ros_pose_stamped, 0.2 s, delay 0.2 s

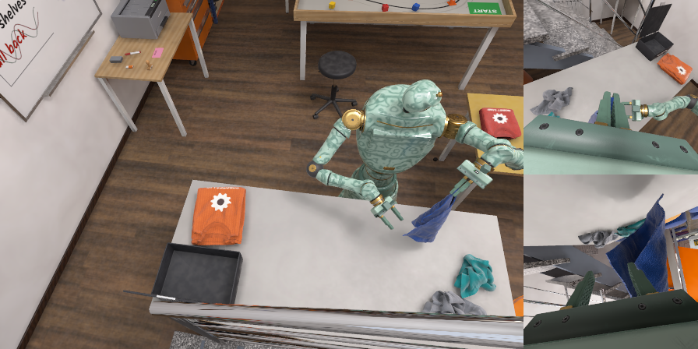R 507 6 204, 62 69 -37, -74 67 0, 60. L 525 137 566, 53 -55 -65, -72 -70 1, 3. Base. Camera 1248 -393 1766, -51 -16 -85, -16 98 -9
right_pose: {position: {x: 0.5070, y: 0.0065, z: 0.2040}, orientation: {x: -0.338, y: 0.755, z: 0.228, w: 0.514}}
right_gripper: {position: 0.0596}
left_pose: {position: {x: 0.5246, y: 0.1368, z: 0.5658}, orientation: {x: 0.836, y: -0.352, z: 0.386, w: 0.167}}
left_gripper: {position: 0.0034}
base: {forward: 0.0000, left: 0.0000, turn_left: 0.000}

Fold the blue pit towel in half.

right_pose: {position: {x: 0.5069, y: 0.0064, z: 0.2040}, orientation: {x: -0.338, y: 0.755, z: 0.228, w: 0.514}}
left_pose: {position: {x: 0.5246, y: 0.1369, z: 0.5659}, orientation: {x: 0.837, y: -0.351, z: 0.386, w: 0.167}}
left_gripper: {position: 0.0056}
base: {forward: 0.0000, left: 0.0002, turn_left: 0.000}
